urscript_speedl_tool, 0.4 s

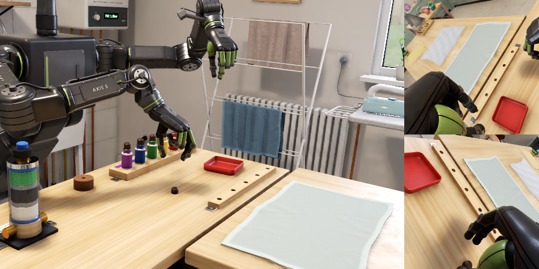R -53 384 1191, -1 100 0, 100 1 -7, 39, tips 15 20 125, 24 74 126, 6 74 126, -10 40 66, -21 39 59. L 58 194 1418, 0 100 0, -50 0 87, 8, tips 15 -30 125, 16 -64 126, 6 -43 74, -10 -40 66, -21 -39 59. Base. Camera 476, 2 26 96, 100 -6 0

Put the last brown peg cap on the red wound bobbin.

speedl(in_tool([-0.100, 0.024, 0.090, 0.01, 0.00, -0.07]), a=5) # right
rq_move(150) # right
set_thumb([0.000, 0.000, 0.000]) # right
set_index([0.000, 0.000, 0.000]) # right
set_middle([0.000, 0.000, 0.000]) # right
set_ring([0.000, 0.000, 0.000]) # right
set_little([0.000, 0.000, 0.000]) # right
speedl(in_tool([0.001, 0.000, 0.000, 0.00, 0.00, 0.00]), a=5) # left
rq_move(232) # left
set_thumb([0.000, 0.000, 0.000]) # left
set_index([0.000, 0.000, 0.000]) # left
set_middle([0.000, 0.000, 0.000]) # left
set_ring([0.000, 0.000, 0.000]) # left
set_little([0.000, 0.000, 0.000]) # left
set_base([0.000, 0.000, 0.000])
